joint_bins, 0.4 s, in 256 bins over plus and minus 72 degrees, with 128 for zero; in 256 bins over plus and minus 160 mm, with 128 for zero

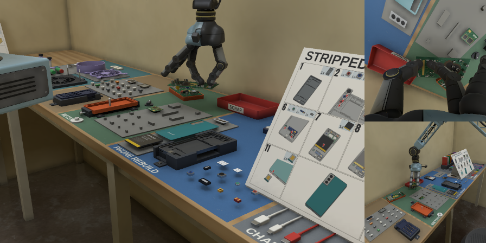R joints 21 45 17 95 -17 43 -95, 763 -108 110, -1 0 -100, -16 99 1, 8, tips 0 -18 176, 30 126 156, 0 14 179, -30 126 155. Torso joints 509. Camera -325 -747 390, 79 53 -32, 55 -83 -2

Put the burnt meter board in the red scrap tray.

132 137 118 108 138 137 150 0 128 128 128 128 128 128 128 128 128 128 128 128 128
